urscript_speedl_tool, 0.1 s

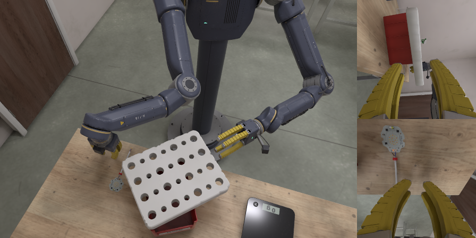R -267 926 465, -7 99 13, -95 -11 30, 27. L 150 854 443, -86 0 -51, 0 -100 0, 64. Camera 992, 0 83 55, 100 0 0

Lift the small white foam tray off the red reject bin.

speedl(in_tool([0.000, 0.000, 0.000, 0.00, 0.00, 0.00]), a=5) # right
rq_move(195) # right
speedl(in_tool([0.001, 0.000, 0.060, 0.00, 0.00, 0.00]), a=5) # left
rq_move(107) # left
